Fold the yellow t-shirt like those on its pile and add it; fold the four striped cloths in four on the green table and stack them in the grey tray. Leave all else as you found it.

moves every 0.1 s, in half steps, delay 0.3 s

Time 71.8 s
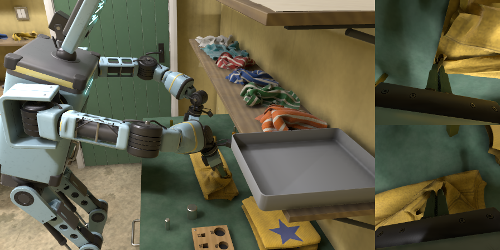C528 R538691501545589505511500401003e469614443 L501694586475597498504499400002e450614618

R447464504499500510500 L485488494501502494500
R446468500499500512500 L482492496501502494500
R446472500499500512500e496472483 L482494496501500494500
R444472498499500512500 L482496498501500492500
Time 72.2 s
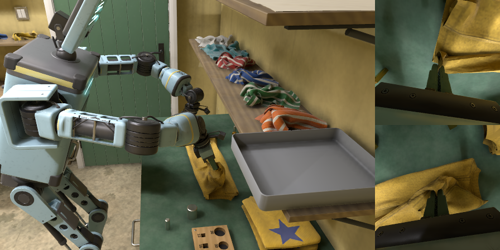C528 R529682503540591504511500401003e469608438 L498691585480598498504499400002e448610623

R442472498499500512500 L480498496501500492500
R442474496498500514500 L482498496501500494500
R442476496498500514500 L482498496501500494500e490486515
R440480493498500514500 L482498498501500492500
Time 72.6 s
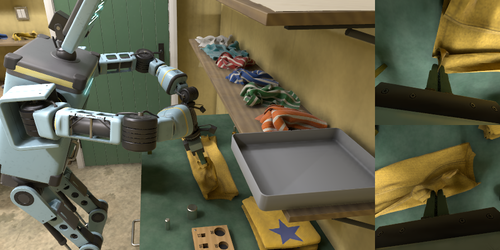C528 R516676502532595503511500401003e468602434 L494689584486599499503500400002e445607628

R438484495498500514500 L480498498501500492500
R438490495498500514500 L480500498501500494500
R436498493498500514500e494490485 L478502498501500494500
R436506493499500512500 L478504496501500494500
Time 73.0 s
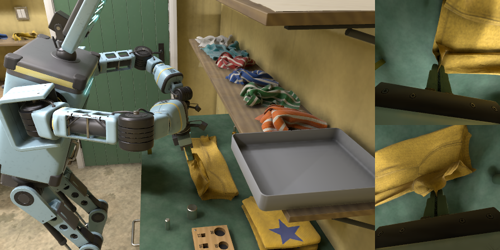C528 R503671501523597503511500401003e466599430 L490689583491600500504500400002e443605631

R438512493499500510500 L478506498500500496500
R441522491499500510500 L478512498500500496500
R444526494499500510500 L480514498
R452526495499500510500 L484514498500500498500
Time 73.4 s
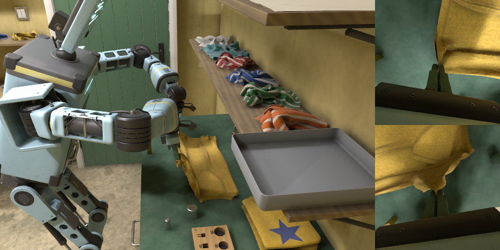C528 R489671500514599502511500401003e465598426 L485689582496600500504500400002e440604635

R460522496499500508500 L488512499500500498500
R470518497 L492508499500500498500
R480514498500500502500 L494504499500500498500
R492508499500500502500 L496502500
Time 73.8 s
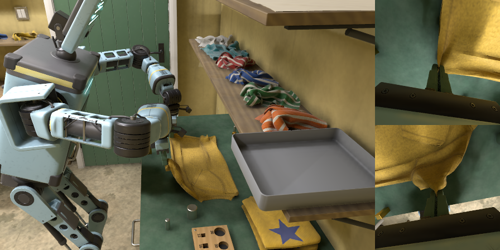C528 R478676499507600501511500401003e464601424 L481692582498600500504500400002e439605636

R498502500
hold
hold
hold
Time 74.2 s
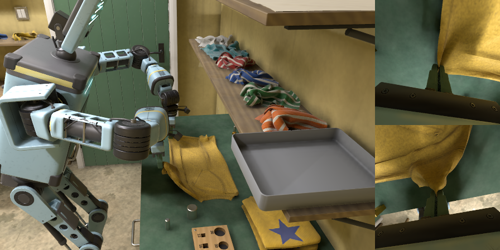C528 R474679498505600501511500401003e464603424 L480693582499600500504500400002e438605637

hold
R506494501 L502500500
R514488502500500498500 L504498500500500502500
R520484504500500496500e502484504 L506496501499500506500
R528480505500500496500 L508496501499500508500
R538474506501500494500 L510496501499500508500
R544472505501500492500 L512494501499500508500
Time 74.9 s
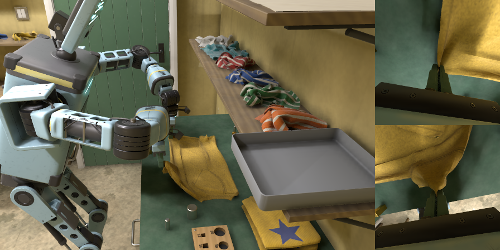C528 R476677498506600501511500401003e464602424 L480693582499600500504500400002e438605637

R550476505501500492500 L514494504499500510500
R551484508501500492500 L512496503499500512500
R553492508501500492500 L512500501499500512500
R556500506501500490500 L514500502499500510500
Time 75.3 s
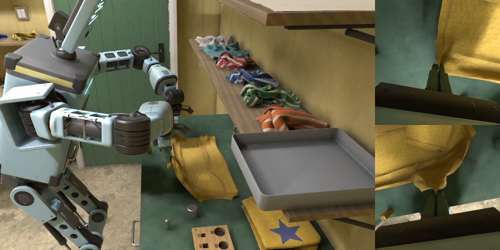C528 R483672500510599501511500401003e464599425 L482692582493600499504500400002e440605635

R556506506501500490500e506500517 L512500501499500510500
R556508506501500488500 L512500501501500510500
R556510506501500488500 L512500501501500510500
R554516506501500490500 L510500501499500510500
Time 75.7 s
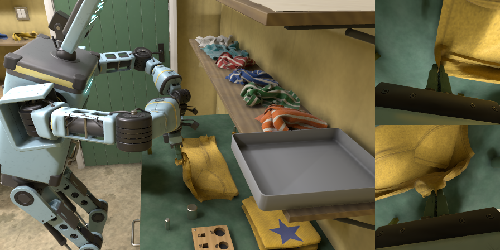C528 R495670501516599502511500401003e465598428 L485692583484599498504499400002e442607632

R552518506501500490500 L508500501499500508500
R550522505501500492500 L508502499499500508500
R546528505501500494500 L508504501499500508500
R544532505 L508504501499498506500
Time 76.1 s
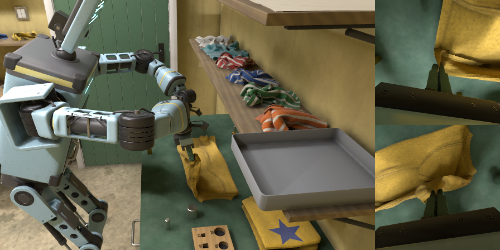C528 R507672502524597503511500401003e467600431 L488692583476597498504499400002e445608628

R540536504500500496500 L508506501499500506500
R536536506501498494500 L506508501499500506500
R530536503 L504508500500500504500
R524530503500500496500 L504504500500500504500
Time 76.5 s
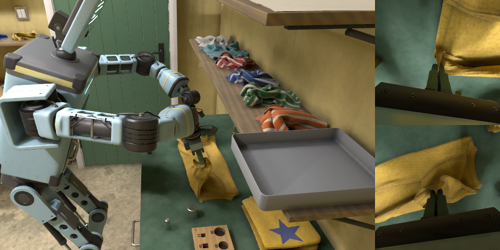C528 R517679503527596503511500401003e468604436 L489692583471596497504498400002e446610625

R516522502 L502504502
R510516501 L502504502500500502500
hold
R502502500
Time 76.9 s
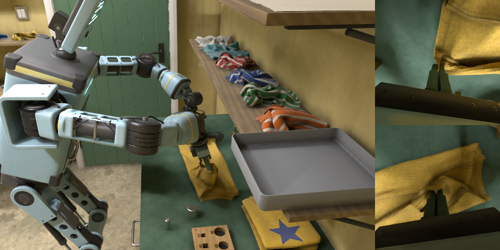C528 R524686504530595503511500401003e469610440 L491694583467594496504497400002e448612622

hold
hold
hold
hold
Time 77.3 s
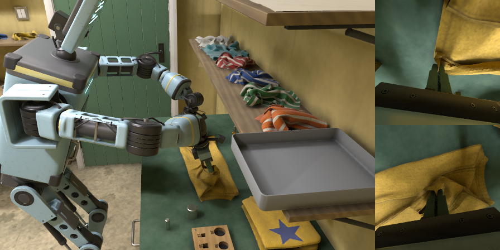C528 R526688504531595503511500401003e469611441 L491694583466594496504497400002e448613621

R505508494e502498502 L506502501
R509518491 L514504502
R509522489 L516504502
R509520489500502500500 L516504504502500500500
R507512493
hold
